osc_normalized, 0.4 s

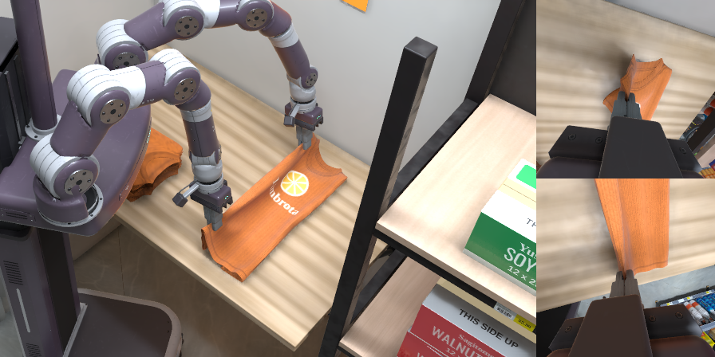R 323 36 91, 16 -10 -98, 86 -47 19, 5. L 508 373 92, 17 -9 -98, 86 -47 19, 5. Base. Camera 509 -1125 1519, -4 68 -73, 98 16 9

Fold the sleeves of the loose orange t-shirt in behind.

[-0.111, 0.056, -0.145, -0.011, -0.006, 0.012, 0.85, -0.115, 0.059, -0.141, -0.011, -0.012, -0.002, 0.85, 0.000, 0.000, 0.000]
